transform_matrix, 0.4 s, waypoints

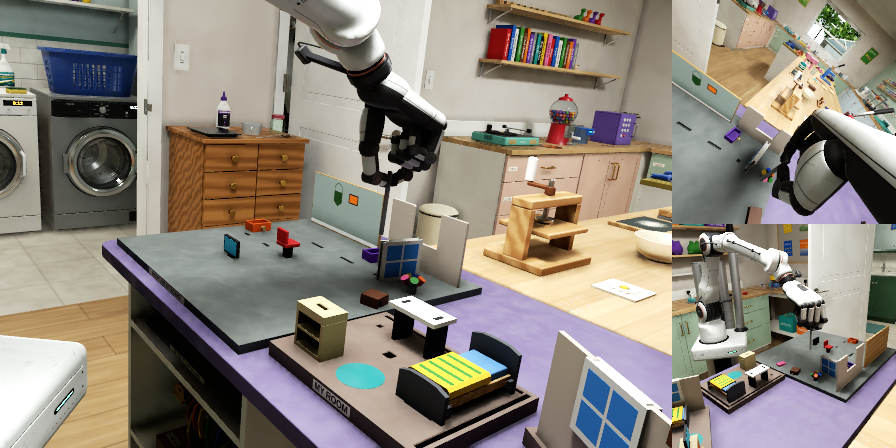R 571 444 195, 4 4 -100, 79 61 5, 0, tips 25 53 154, 26 77 157, 9 63 90, -14 59 80, -31 59 73. Base. Camera 473 -488 378, 2 97 -26, 100 1 10
matrix: -0.615 0.787 0.041 0.571 0.788 0.614 0.035 0.444 0.002 0.054 -0.999 0.195; gripper: 0.000; thumb: 0.025 0.053 0.154; index: 0.026 0.077 0.157; middle: 0.009 0.063 0.090; ring: -0.014 0.059 0.080; little: -0.031 0.059 0.073
base: 0.000 0.000 0.000

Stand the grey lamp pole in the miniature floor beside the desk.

matrix: -0.622 0.782 0.033 0.568 0.783 0.622 0.022 0.346 -0.003 0.040 -0.999 0.185; thumb: 0.025 0.057 0.153; index: 0.027 0.073 0.155; middle: 0.009 0.064 0.089; ring: -0.014 0.061 0.079; little: -0.030 0.059 0.073
